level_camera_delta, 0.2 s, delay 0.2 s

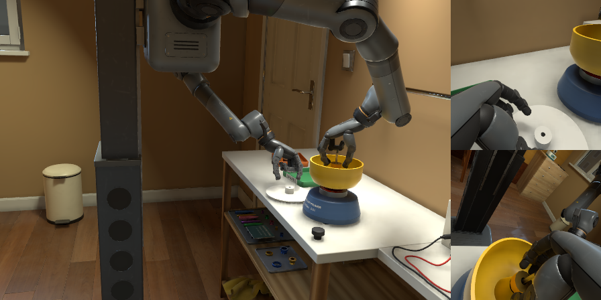R 332 322 1132, 1 100 1, -88 0 47, 36, tips 17 21 123, 26 73 125, 6 73 124, -13 40 66. L 226 428 1309, 6 84 -54, -97 -8 -22, 34, tips 17 -12 124, 27 -80 125, 6 -44 75, -13 -40 66. Base. Camera 1248, 1 25 97, 100 -3 0

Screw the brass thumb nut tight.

R499500502500397500501t500500500i500501500m500499500r500500500 L500500500t500500500i500500500m500500501r500500500
